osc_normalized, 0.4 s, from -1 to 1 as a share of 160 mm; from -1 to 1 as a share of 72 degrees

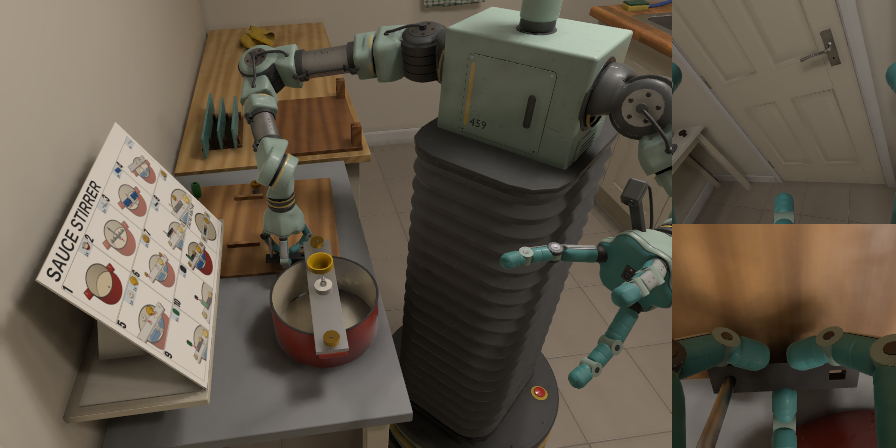R 390 -322 26, 0 0 -100, -22 98 0, 23, tips 0 -19 130, 14 3 129, -22 13 131. L 518 286 394, 94 -34 -7, -33 -94 7, 142, tips 0 82 147, 71 -41 147, -71 -41 147. Base. Camera 926 350 788, -57 -54 -62, -67 74 -3

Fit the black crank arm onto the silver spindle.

[-0.006, 0.001, 0.245, 0.000, 0.000, 0.000, 0.88, 0.000, 0.000, 0.000, -0.007, 0.007, 0.001, -0.003, -0.009, -0.001, -0.002, 0.000, 0.001, 0.000, 0.000, 0.000, -1.00, 0.000, 0.000, 0.000, 0.000, 0.000, 0.000, 0.000, 0.000, 0.000, 0.000, 0.000, 0.000]
